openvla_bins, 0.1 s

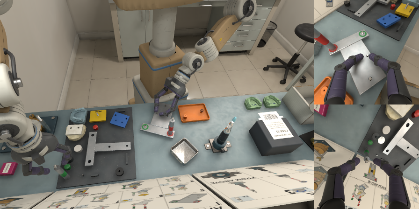R -286 172 517, -4 63 78, 82 -42 38, 32, tips 0 -24 146, 0 24 147. L 8 26 757, -55 82 17, -70 -57 43, 12, tips 0 14 146, 0 -15 147. Base. Camera 630, 4 -63 -78

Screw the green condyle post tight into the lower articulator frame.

128 131 132 128 128 128 64 128 128 128 128 128 128 128 128 128 128 128 128 43 128 128 128 128 129 128 128 128 128
